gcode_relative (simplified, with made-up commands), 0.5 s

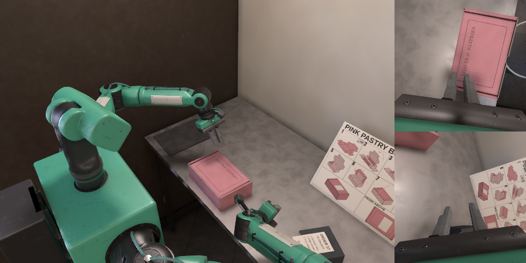R 568 -127 140, 81 25 -53, 57 -12 81, 35. L 614 262 185, 12 -30 -95, -99 0 -13, 13. Base. Camera -17 -638 1083, 41 68 -61, 83 -55 -7

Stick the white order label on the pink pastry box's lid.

T1 G91 G1 X-40.0 Y-67.8 Z-20.1 A-4.9 B-19.7 C-4.6 S34.8
